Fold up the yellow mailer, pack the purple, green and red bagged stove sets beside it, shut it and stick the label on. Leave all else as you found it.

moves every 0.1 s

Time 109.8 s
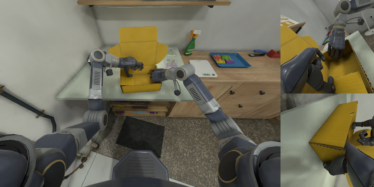C553 R529623368511571570401514502005t515543622i521563624m504563624r488562621l472564609e591611278 L494607363542590513414544472033t517486609i515420611m506457574r490460566l479461560e447616290

L492476499
L488468498t500502500
L485466498t500501500
L477467498500499500500
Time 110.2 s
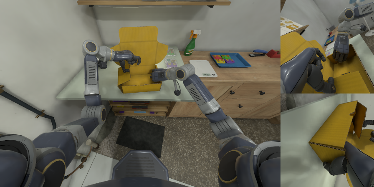C553 R529623368511571570401514502005t515543622i521563624m504563624r488562621l472564609e591611278 L489595362542590513415544472035t517488609i515420611m506457574r490460566l479461560e445611295

Rt503526485i498486495m500493497r500496499 L469471497500498501500
L460479496500498502500t499500500
L454487495501498503500t498499500
Ri500487496 L451498494504497503500
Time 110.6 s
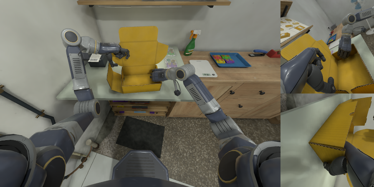C553 R529623368511571570401514502005t514543622i520563624m504563624r488562622l472564609e591611278 L472586361539591515414542470035t517488609i515420611m506457574r490460566l479461560e438606298

L451506494508497503500e471506489
L451510494509498503500e465509483
L450510493509498503500e467507482
L450510493509498503500e474506483
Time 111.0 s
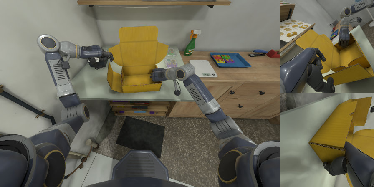C553 R529623368511571570401514502005t514543622i520563624m504563624r488562622l472564609e591611278 L451589359534590528414542472034t516487609i515420611m506457574r490460566l479461560e425609292

L451510493509498504500e474505481
L452510493509498504500e476505482
L454510494509498503500e482504485
L472506496
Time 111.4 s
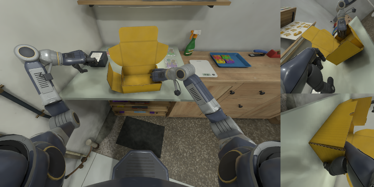C553 R529623368511570570401514502005t514543622i520563624m504563624r488563622l472564609e592611278 L429593357528586542412541475034t516487609i515420611m506457574r490460566l479461560e416612284

L491501499
L501500500500500501500
hold
hold
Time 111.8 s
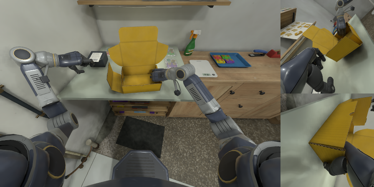C553 R529623368511571570401514502005t514543622i520563624m504563624r488563622l472564609e591611278 L427594356528586543412541475034t516487609i515420611m506457574r490460566l479461560e415612283

hold
Lt500501503i500497504m500500504r500500501
Lt502508510i501489511m499497520r500502512l500501504
Lt500516514i503481513m498477542r499492537l501500525
Lt499521510i504483509m498445544r497458553l497477545
